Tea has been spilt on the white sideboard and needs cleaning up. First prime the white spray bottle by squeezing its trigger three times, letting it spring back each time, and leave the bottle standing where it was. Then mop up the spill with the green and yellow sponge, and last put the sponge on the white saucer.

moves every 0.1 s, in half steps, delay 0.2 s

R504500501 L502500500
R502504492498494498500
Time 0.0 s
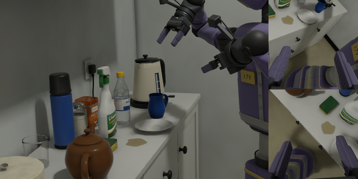C513 R524539592442573465445496583068e565531656 L552545521468537587585471544068e605569474

R496512479496484491500
R491522462490474486500
R488532447485466481500
R483542438480462478500
R480550433472462478500 L504498501
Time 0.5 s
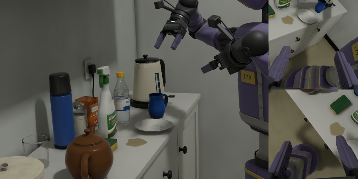C513 R522543586455576453433506574068e562533655 L552546521468537587585471544068e605569474

R472558432463466481500
R462566434454474485500
R452574442451488493500
R445578457451502503500
R442574475457516514500
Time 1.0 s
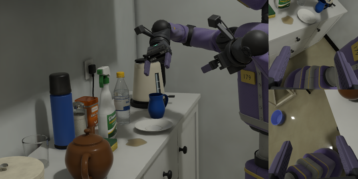C513 R513559567487559421418539543068e552539651 L552545521468537587585471544068e605569474

R443566489465528522500
R447556500473534525500
R451544511483536527500
R455534520491538527500
R456522528493544527500
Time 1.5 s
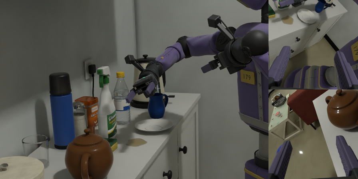C513 R497577562463525410420540544068e548549648 L552545521468537587585471544068e605569474

R454512538496548530500
R457500545501550529500
R460490547501552527500e526556481
R465482554504554523500e520544481
R470476559506554520500e509530485
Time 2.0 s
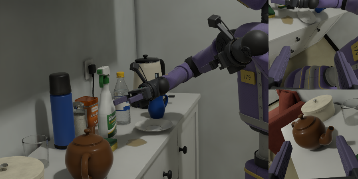C513 R483581572422506438440521577068e557572644 L552545521468537587585471544068e605569474

R475472566509554516500e502518488
R480470572510556510500
R491470578509556504500
R501474582511556498500
R507482579510552492500
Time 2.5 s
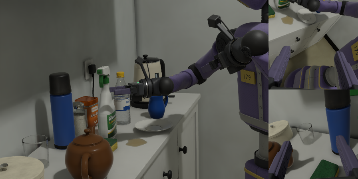C513 R477575591401499484484508598068e558575643 L552545521468537587585471544068e605569474

R513488572509544487500
R516492556507534487500
R515498540504524489500
R510498522
R505496507500504498500
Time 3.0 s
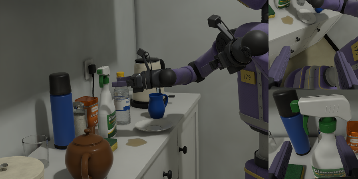C513 R479573607402509519519501598068e557573643 L552545521468537587585471544068e605569474

hold
R504498501
hold
R502498500
R492498500500500502500
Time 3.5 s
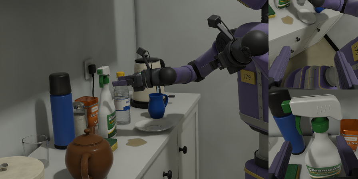C513 R479573608403511523523500597068e557573644 L552545521468537587585471544068e605569474

R483500503
R475500505
R470500506
R468502508
R468502510
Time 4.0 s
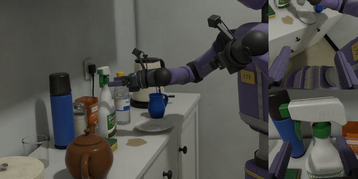C513 R474573609403510523523500597068e556573642 L552545521468537587585471544068e605569474

R472500509
R478500506
R487500504
R493500503
R498498502
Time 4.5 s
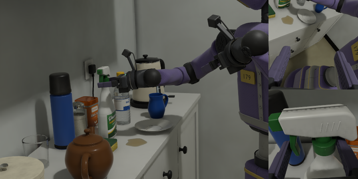C513 R465574611403510523523500597068e552574640 L552545521468537587585471544068e605569474

hold
hold
R504498501500500500472
hold
hold
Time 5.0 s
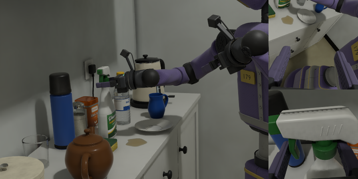C513 R465574611403510522523500597064e552574639 L552545521468537587585471544068e605569474

hold
hold
hold
hold
hold
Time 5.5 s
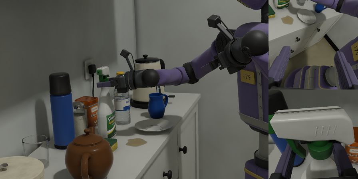C513 R465574611403510522523499597053e552574639 L552545521468537587585471544068e605569474

R506496499
hold
hold
R506496501500500502515
hold
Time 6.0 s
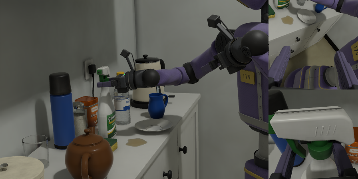C513 R465574611403510522522500597053e552574640 L552545521468537587585471544068e605569474

R504496501
hold
hold
hold
R502498498500500500472
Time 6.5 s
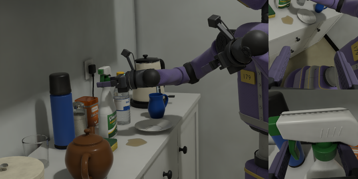C513 R465574611403509522522500597068e552574640 L552545521468537587585471544068e605569474

hold
R504498501
hold
R504498501498500500515
hold
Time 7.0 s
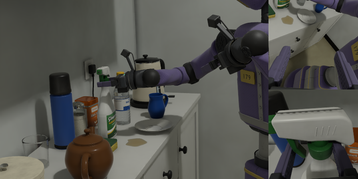C513 R465574611403509522522500597053e552574640 L552545521468537587585471544068e605569474

hold
hold
hold
R502498500500500500472
hold
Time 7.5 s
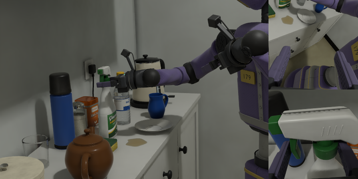C513 R465574611403510522522500597068e552574640 L552545521468537587585471544068e605569474

hold
R504496499
R504496499500500500515
hold
hold
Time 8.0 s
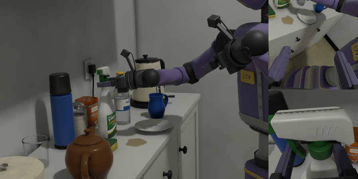C513 R465574611403510522522500597053e552574640 L552545521468537587585471544068e605569474

hold
hold
hold
hold
R504498499
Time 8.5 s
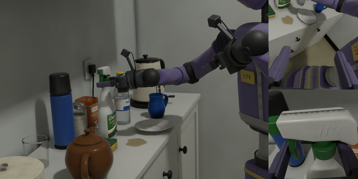C513 R465574611403510522522500597068e552573640 L552545521468537587585471544068e605569474

R507498497
R517496495
R528496493
R542494492
R555492488
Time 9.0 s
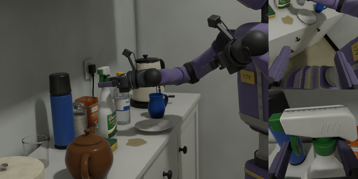C513 R468574610403510522522500597068e553573640 L552545521468537587585471544068e605569474

R560492487
R558494487498502500500
R539508489491506494500
R516524491483508484500
R508542479476510475500
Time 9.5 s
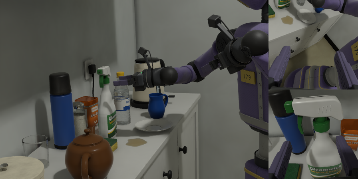C513 R482573607404513524524502597068e557574643 L552545521468537587585471544068e605569474

R510556461470510466500
R505560440469506457500
R499562422473500452500
R482562415481492450500
R463560419491486449500e448506411
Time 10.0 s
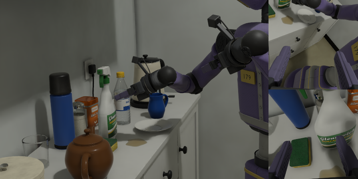C513 R483587596414546523534516593068e553582632 L552545521468537587585471544068e605569474

R450554443498488455500
R446546471501492462500
R449534498504496470500
R456526516505500476500
R468518520503500484500
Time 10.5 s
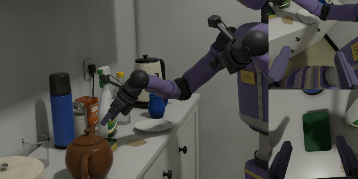C513 R470602580441579515531506595068e540582610 L552545521468537587585471544068e605569474

R478510518502502490500
R491504513
hold
hold
hold
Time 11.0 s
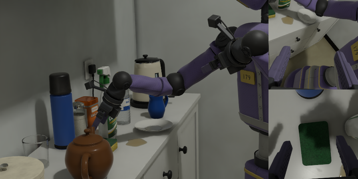C513 R463606583450585517532500595068e534576605 L552545521468537587585471544068e605569474

R502498502
hold
R504508501
R509524498498500498500
R509536498
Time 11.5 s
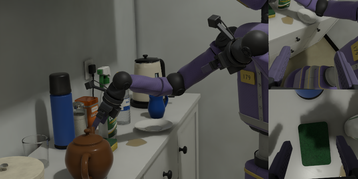C513 R463607583450585517532500595068e534577605 L552545521468537587585471544068e605569474

R509542498
R506544499
R504542499
R504536501
R504530501
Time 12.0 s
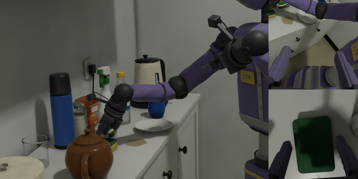C513 R464617583451586517532500595068e536579604 L552545521468537587585471544068e605569474

R504520501500500500497
R504508501
hold
R504498503500500500497
R502498502
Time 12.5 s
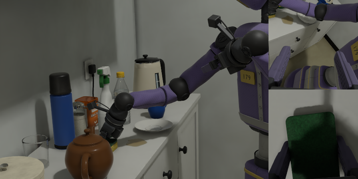C513 R464624582451586517532500595065e537581603 L552545521468537587585471544068e605569474

R502498500500500502497
hold
R504498503500500500497
hold
R504498501500502500497
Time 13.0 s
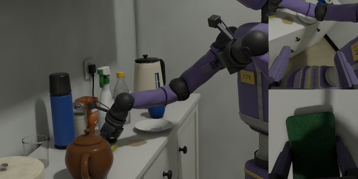C513 R464624582451585517532500595058e537581603 L552545521468537587585471544068e605569474

hold
R502500500500500500497
hold
R504498501500500500497
R510490500
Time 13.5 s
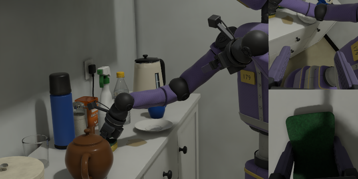C513 R464624582451585517533500594054e537580602 L552545521468537587585471544068e605569474

R523478496500500500497
R542468502
R562466514500500500497 L504498501
R578476529
R583492545500500500497e551524563
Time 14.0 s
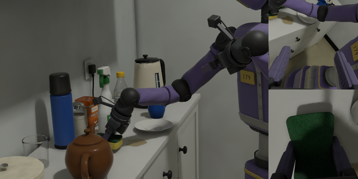C513 R471619582451585517533500595049e539582606 L552545521468537587585471543068e605569474

R575508553
R563522555500500500497
R544530549
R523530537500500498500
R512522521
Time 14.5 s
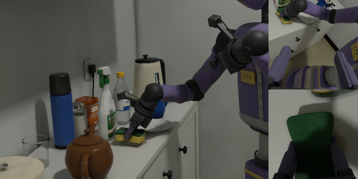C513 R490620595450585516532501595046e553587624 L552545521468537587585471544068e605569474

hold
R504502503
hold
hold
R499502482
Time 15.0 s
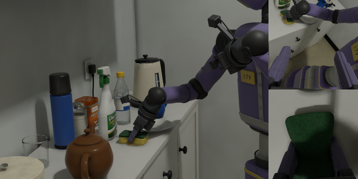C513 R492624599451585516532500595046e557587629 L552545521468537587585471544068e605569474

R497504465
R503502464
R515500474
R525500495500500500500
R528500515
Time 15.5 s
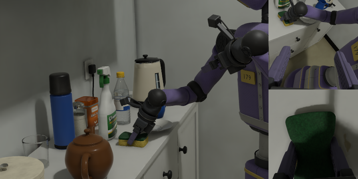C513 R493624592451585517532500595046e555589624 L552545521468537587585471544068e605569474

R525500531
R518502542e523492529
R508502542
R497500536
R484500519
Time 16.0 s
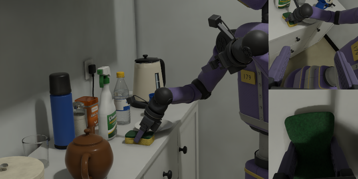C513 R498624600451585517532500595046e561587632 L552545521468537587585472544068e605569474

R475500501
R476500479
R479500463
R488500459
R499500461
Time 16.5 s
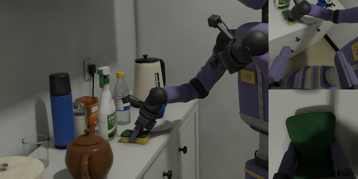C513 R492624599451586517533500595046e558587630 L552545521468537587585471544068e605569474

R514500472
R523500488
R527500507
R526500523
R519500520
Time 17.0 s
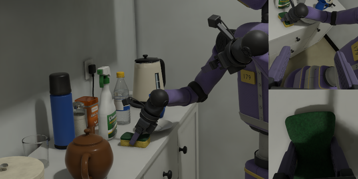C513 R494624592451585517532500595046e556589625 L552545521468537587585471544068e605569474

hold
hold
hold
R503482505
R506460509
